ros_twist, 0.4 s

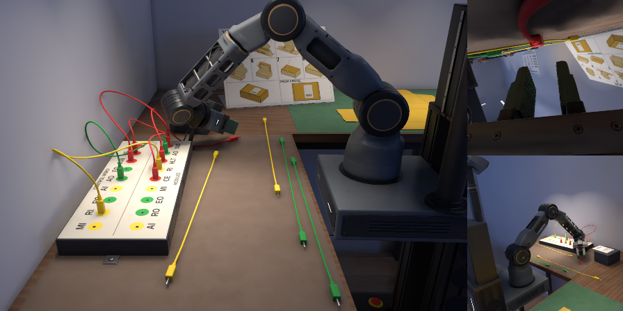R 430 -153 51, -66 -59 -45, 66 -75 2, 28. Base. Camera 373 971 442, 4 -92 -40, -100 -4 0

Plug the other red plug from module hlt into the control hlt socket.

twist: {linear: {x: -0.013, y: -0.005, z: -0.064}, angular: {x: 0.00, y: 0.00, z: -0.01}}
gripper: {position: 0.028}
cmd_vel: {linear: {x: 0.000, y: 0.000}, angular: {z: 0.000}}
